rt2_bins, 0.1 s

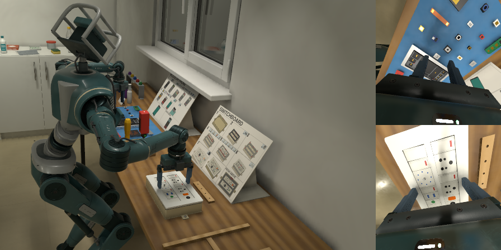R 298 -405 77, -1 0 -100, 100 -1 -1, 110. L 299 457 117, 0 0 -100, 91 41 0, 48. Base. Camera -203 -1465 814, 42 82 -38, 90 -42 9

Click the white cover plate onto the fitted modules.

0 128 128 127 128 128 128 0 128 128 128 128 128 128 144 128 128 128
